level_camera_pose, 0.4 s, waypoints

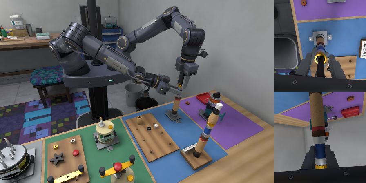R 235 408 632, 94 34 -3, 3 0 100, 21. L 240 364 633, 0 100 0, 29 0 -96, 38. Base. Camera 583, 3 56 83, 100 -6 0
R559602408594534497503500600021 L560591408500600500529500404038 B500500500

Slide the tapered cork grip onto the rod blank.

R558602408594534498502500600042 L560591408500600500528500404038
